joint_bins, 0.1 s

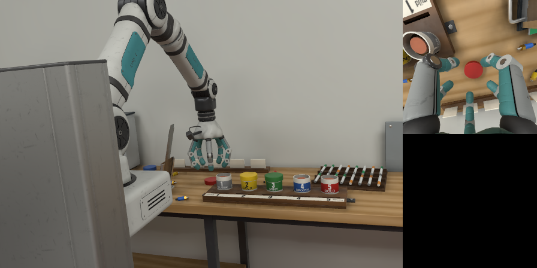R joints 1 37 93 0 50 -23, 639 -13 76, 0 0 -100, 93 36 0, 76, tips 0 -46 146, 44 -14 147, 27 37 147, -27 37 147, -43 -14 147. Torso joints 683. Base. Camera -591 -510 427, 91 38 -18, 37 -92 -9

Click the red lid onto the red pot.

127 131 127 127 127 132 123 128 128 128 128 128 128 128 128 128 128 128 128 128 128 128 128 128 128 128
